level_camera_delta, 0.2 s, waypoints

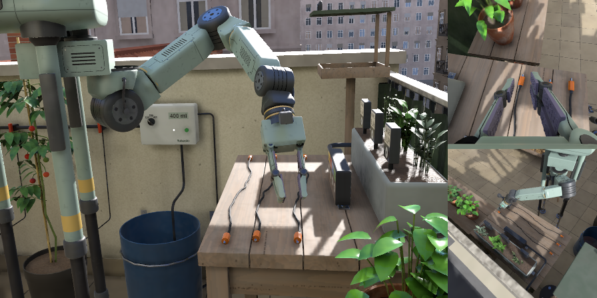R 121 306 838, 7 81 -58, -100 5 -4, 30. Base. Camera 401, -1 25 97, 100 4 0

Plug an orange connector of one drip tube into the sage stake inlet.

R513515510515499496500 B500500500
